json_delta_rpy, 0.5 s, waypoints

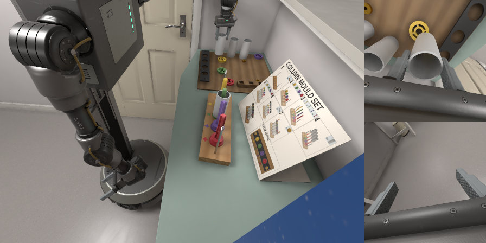R 16 -327 587, -71 -60 -37, -47 79 -39, 110. L 495 567 1022, 0 1 -100, -95 -32 -1, 55. Base. Camera 447 -599 1487, -11 66 -74, 98 18 2

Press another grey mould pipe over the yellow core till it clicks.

{"right": {"position": {"x": 0.1, "y": -0.2, "z": -0.1}}, "left": {"position": {"x": 17.9, "y": -198.7, "z": 71.9}, "rotation": {"roll": -0.5, "pitch": -0.1, "yaw": -2.0}, "grip": 0.42}}
